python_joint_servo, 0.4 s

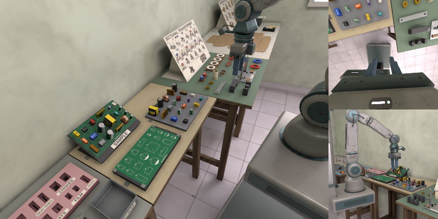R joints 7 -4 -6 129 -1 55 -17, 370 -79 1028, -1 -1 -100, 7 -100 1, 36. Torso joints 492. Base. Camera 99 608 1398, 57 -53 -63, -73 -68 -9
arm.servo_j([0.129, -0.063, -0.110, 2.253, -0.019, 0.955, -0.301])
arm.gripper.move(0.036)
torso.move(0.492)
base.move(0.000, 0.000, 0.000)

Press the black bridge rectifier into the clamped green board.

arm.servo_j([-0.014, 0.095, 0.030, 2.171, -0.009, 0.874, -0.088])
